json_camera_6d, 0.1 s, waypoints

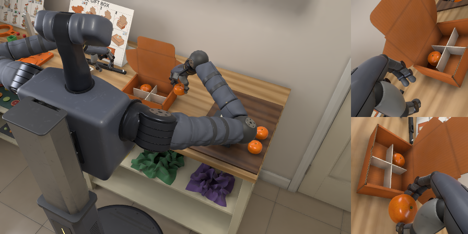R 20 -129 1371, 7 66 75, -66 -53 53, 48, tips 14 13 124, 24 76 125, 6 75 125, -10 43 56, -22 41 51. L -315 -222 1421, 10 66 74, -87 42 -25, 31, tips 15 -24 124, 24 -70 125, 7 -70 125, -10 -40 66, -21 -39 60. Base. Camera 1815, 2 -71 -70
{"right": {"position": [0.020, -0.129, 1.371], "rotation": [-0.746, 0.536, -0.395, -0.662, -0.530, 0.530], "gripper": 0.048, "thumb": [0.014, 0.013, 0.124], "index": [0.024, 0.076, 0.125], "middle": [0.006, 0.075, 0.125], "ring": [-0.010, 0.043, 0.056], "little": [-0.022, 0.041, 0.051]}, "left": {"position": [-0.315, -0.222, 1.421], "rotation": [0.476, 0.624, -0.620, -0.873, 0.417, -0.252], "gripper": 0.031, "thumb": [0.015, -0.024, 0.124], "index": [0.024, -0.070, 0.125], "middle": [0.007, -0.070, 0.125], "ring": [-0.010, -0.040, 0.066], "little": [-0.021, -0.039, 0.060]}, "base": [0.000, 0.000, 0.000]}

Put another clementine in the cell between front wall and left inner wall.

{"right": {"position": [-0.008, -0.134, 1.378], "rotation": [-0.717, 0.588, -0.374, -0.689, -0.518, 0.507], "gripper": 0.033, "thumb": [0.015, 0.025, 0.123], "index": [0.023, 0.069, 0.124], "middle": [0.006, 0.071, 0.124], "ring": [-0.011, 0.043, 0.055], "little": [-0.021, 0.041, 0.051]}, "left": {"position": [-0.316, -0.222, 1.422], "rotation": [0.474, 0.623, -0.622, -0.874, 0.416, -0.249], "gripper": 0.030, "thumb": [0.015, -0.024, 0.124], "index": [0.024, -0.070, 0.125], "middle": [0.006, -0.070, 0.125], "ring": [-0.010, -0.040, 0.066], "little": [-0.021, -0.039, 0.060]}, "base": [0.000, 0.000, 0.000]}
